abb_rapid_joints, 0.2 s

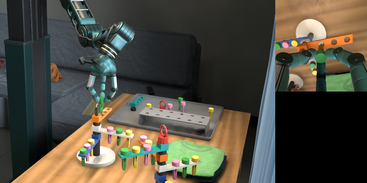R joints 40 49 61 -43 -105 -105, 442 -402 221, -3 -1 -100, 62 79 -2, 18, tips 0 -18 152, 15 9 152, -14 8 152. Torso joints 699. Base. Camera 965 -1640 702, -28 90 -32, 95 31 5
MoveAbsJ [39.9,48.8,61.0,-43.1,-104.6,-105.4], vmax, fine, tool0;
g_MoveTo 17.9;
Set_thumb [0.0,-18.4,152.4];
Set_index [15.2,8.7,152.2];
Set_middle [-13.7,7.9,152.3];
Set_torso [698.6];
Set_base [0.0,0.0,0.0];

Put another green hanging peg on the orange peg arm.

MoveAbsJ [39.8,47.9,58.7,-42.5,-102.2,-103.1], vmax, fine, tool0;
g_MoveTo 3.4;
Set_thumb [0.0,-9.5,148.7];
Set_index [4.0,2.2,146.5];
Set_middle [-2.5,1.4,146.1];
Set_base [0.1,0.0,0.0];
